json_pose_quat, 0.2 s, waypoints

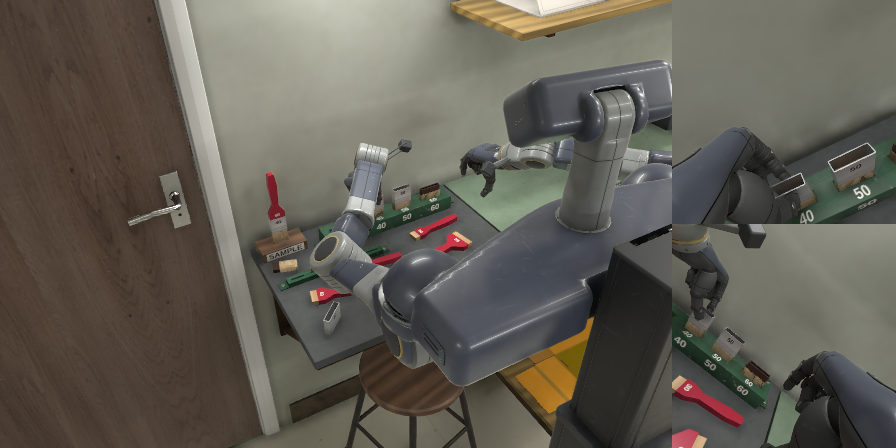R 567 -240 161, 30 1 -95, 95 9 30, 42, tips 15 7 124, 14 86 125, 6 43 74, -10 40 66, -21 39 59. L 715 -41 96, 2 -26 -97, -100 -3 -1, 4, tips 16 -33 124, 16 -58 125, 7 -45 64, -10 -42 57, -22 -41 51. Base. Camera -401 527 959, 74 -30 -60, -42 -90 -7
{"right": {"position": [0.567, -0.240, 0.161], "rotation": [0.107, 0.667, 0.730, 0.107], "gripper": 0.042, "thumb": [0.015, 0.007, 0.124], "index": [0.014, 0.086, 0.125], "middle": [0.006, 0.043, 0.074], "ring": [-0.010, 0.040, 0.066], "little": [-0.021, 0.039, 0.059]}, "left": {"position": [0.715, -0.041, 0.096], "rotation": [0.087, 0.711, -0.691, 0.097], "gripper": 0.004, "thumb": [0.016, -0.033, 0.124], "index": [0.016, -0.058, 0.125], "middle": [0.007, -0.045, 0.064], "ring": [-0.010, -0.042, 0.057], "little": [-0.022, -0.041, 0.051]}, "base": [0.000, 0.000, 0.000]}

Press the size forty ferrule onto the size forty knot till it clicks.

{"right": {"index": [0.015, 0.086, 0.125], "middle": [0.006, 0.043, 0.073]}, "left": {"position": [0.714, -0.040, 0.082], "rotation": [0.088, 0.712, -0.690, 0.095], "gripper": 0.000, "thumb": [0.020, -0.064, 0.110], "index": [0.022, -0.028, 0.109], "middle": [0.007, -0.045, 0.065], "ring": [-0.010, -0.042, 0.058], "little": [-0.021, -0.041, 0.052]}}
